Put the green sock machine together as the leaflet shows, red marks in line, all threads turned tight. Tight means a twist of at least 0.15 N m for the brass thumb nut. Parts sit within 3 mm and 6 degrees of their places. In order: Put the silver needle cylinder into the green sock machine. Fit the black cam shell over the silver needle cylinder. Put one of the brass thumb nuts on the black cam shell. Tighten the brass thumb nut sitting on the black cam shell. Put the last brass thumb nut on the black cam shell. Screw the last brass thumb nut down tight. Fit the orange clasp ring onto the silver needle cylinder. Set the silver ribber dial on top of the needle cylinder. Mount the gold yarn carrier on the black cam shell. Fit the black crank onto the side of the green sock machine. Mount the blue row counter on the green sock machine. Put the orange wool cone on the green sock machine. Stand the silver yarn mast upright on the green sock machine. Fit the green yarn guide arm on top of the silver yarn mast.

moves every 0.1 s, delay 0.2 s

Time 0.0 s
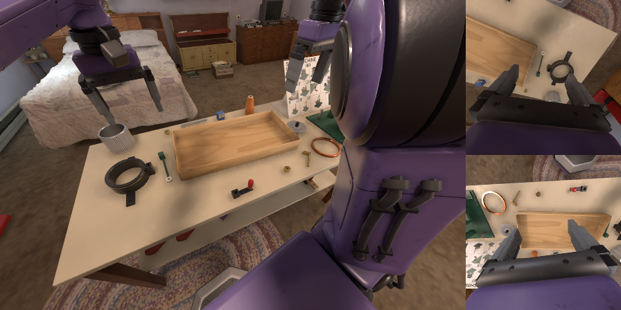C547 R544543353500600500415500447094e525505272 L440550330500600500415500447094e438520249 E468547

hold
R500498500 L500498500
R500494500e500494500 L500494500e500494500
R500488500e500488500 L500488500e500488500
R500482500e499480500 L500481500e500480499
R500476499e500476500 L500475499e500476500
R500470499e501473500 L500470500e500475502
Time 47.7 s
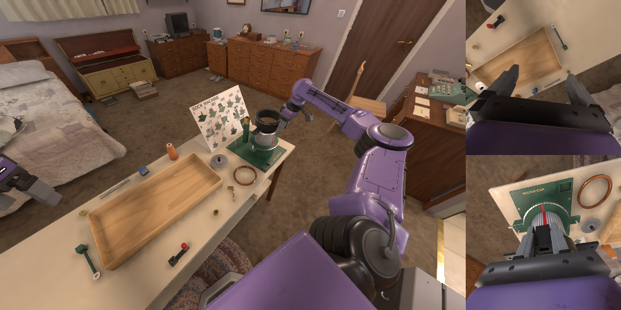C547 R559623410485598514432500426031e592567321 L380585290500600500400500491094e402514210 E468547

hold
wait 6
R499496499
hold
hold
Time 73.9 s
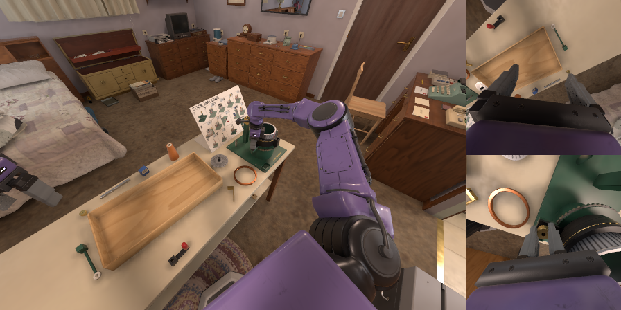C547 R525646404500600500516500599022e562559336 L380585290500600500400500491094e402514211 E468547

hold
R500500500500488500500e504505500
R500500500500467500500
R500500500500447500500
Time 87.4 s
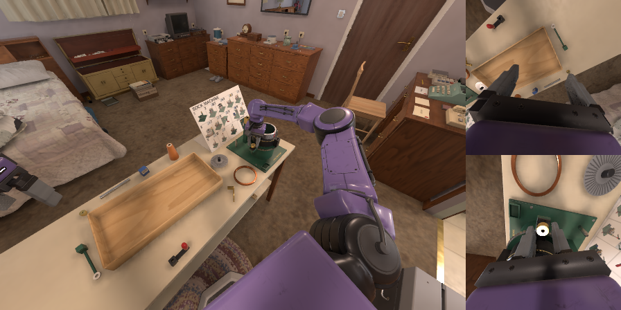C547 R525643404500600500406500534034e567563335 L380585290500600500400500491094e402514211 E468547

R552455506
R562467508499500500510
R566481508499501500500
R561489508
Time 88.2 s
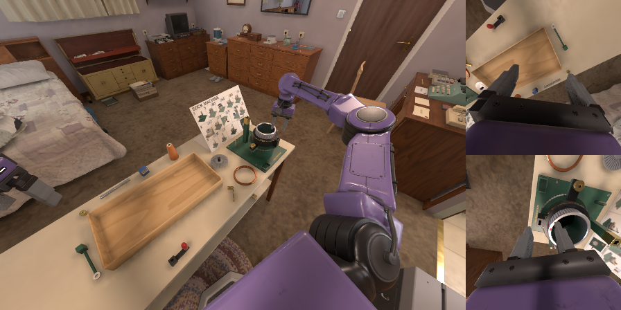C547 R556619408499600500406499535044e581559328 L380585290500600500400500491094e401514211 E468547

hold
hold
hold
hold
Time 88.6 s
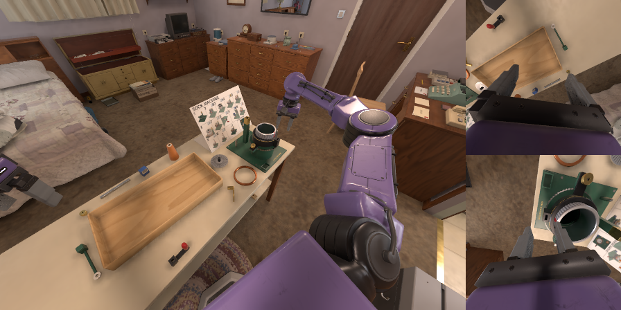C547 R560619408500600500406500535044e583560328 L380585290500600500400500491094e402514211 E468547

B500500504
B501500511
B501500520
R498500500 B502500529
L498501499 B502500537
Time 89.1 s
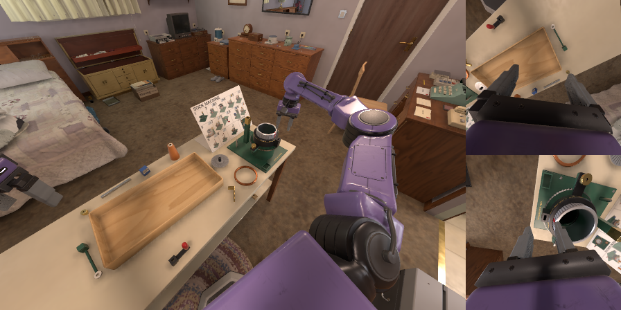C547 R560619408500600500406500535044e582560328 L380585290500600500400500491094e401514211 E468547

R498499500 B503500545
B503500552
R499499500 L499499499 B503500559
B504500565
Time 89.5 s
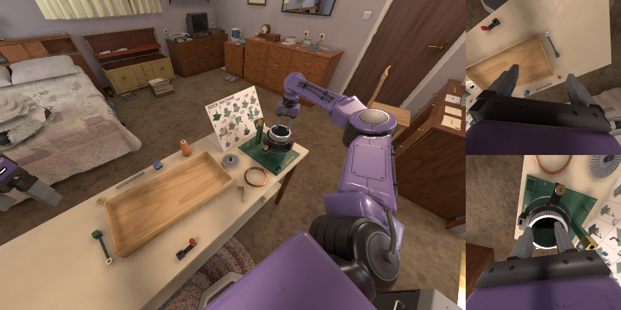C547 R560619408500600500406500535044e582560328 L379585290500600500400500491094e402514211 E468547

R498500500 B504500571
L499500499 B505500576
B505500580
B505500583
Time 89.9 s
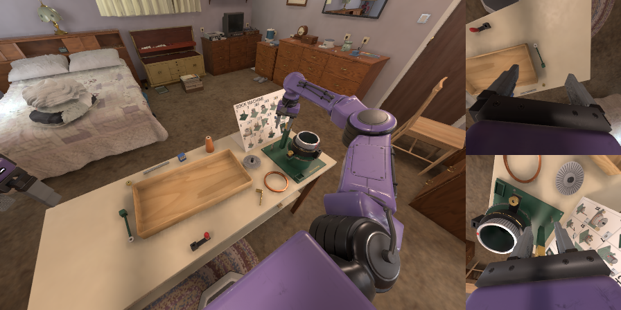C547 R559619408500600500406500535044e582560328 L379585290500600500400500491094e401514211 E468547

L500500499 B505500586
R500499499 B505501589
L500500498 B505501590
B505501590
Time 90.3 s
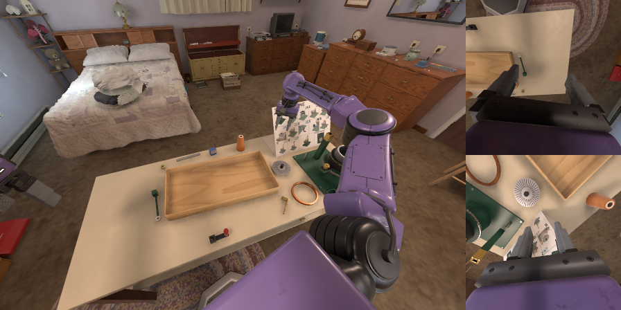C547 R559619408500600500406500535044e582560328 L379585290500600500400500491094e402514210 E468547

B505501588
B505501587
B505501585
B505500582
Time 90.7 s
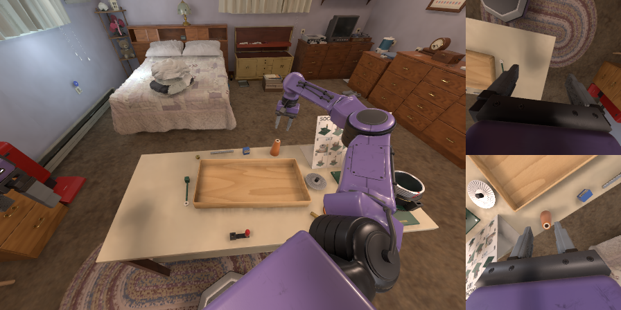C547 R559619408500600500406500535044e582560328 L379585290500600500400500491094e402514210 E468547

B505500578
B505500574
B504500569
L501500500 B504500562
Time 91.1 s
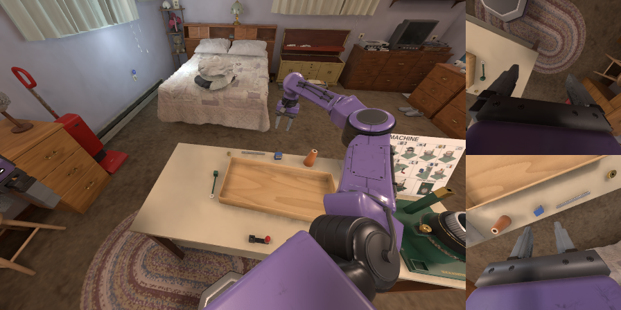C547 R559619408500600500406500535044e582560328 L379585290500600500400500491094e402514210 E468547

B503500555
R502500499 B503500548
L501499501 B502500541
B502500533
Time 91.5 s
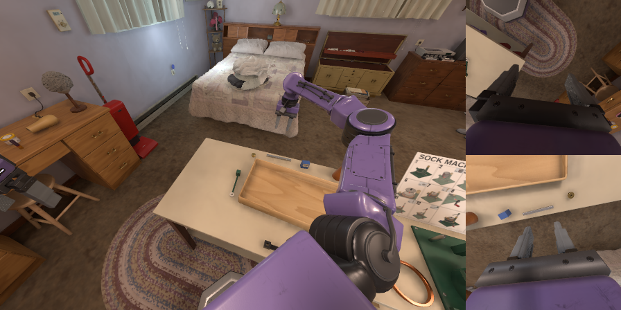C547 R559619409500600500406500535044e582560328 L379585290500600500400500491094e402514210 E468547

L501499501 B501500525
R501500500 B501500517
R502500499 L501500501
hold
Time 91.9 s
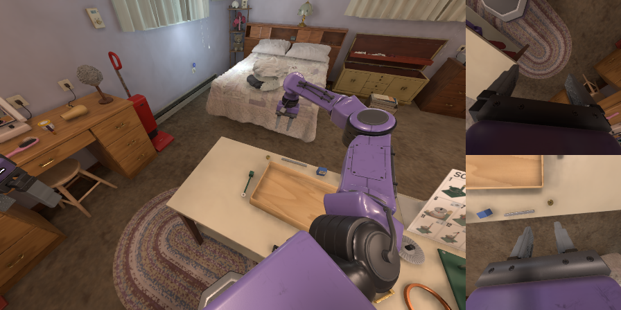C547 R560619408500600500406500535044e582560328 L379585290500600500400500491094e402514211 E468547

R502500500
hold
hold
hold
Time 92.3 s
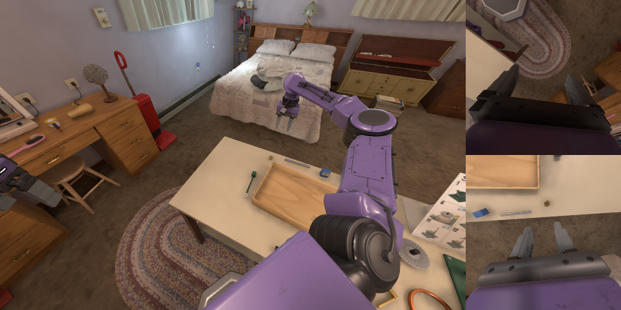C547 R560619408500600500406500535044e583560328 L380585290500600500400500491094e402514211 E468547

R499511500
R498525500
R496547501500499500500
R494563502
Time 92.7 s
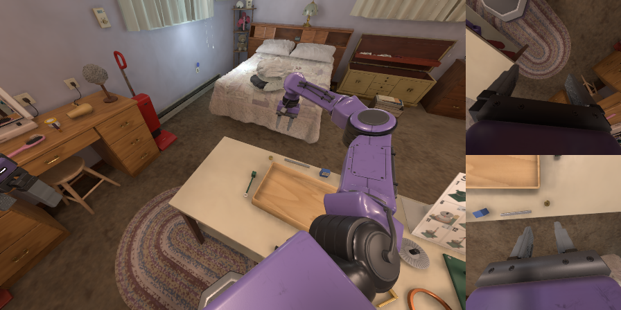C547 R560620408500600500406500535044e583561328 L380585290500600500400500491094e402514211 E468547

R493575502
R492578502501499500500e484528512
R493574501
R494566501501499500500
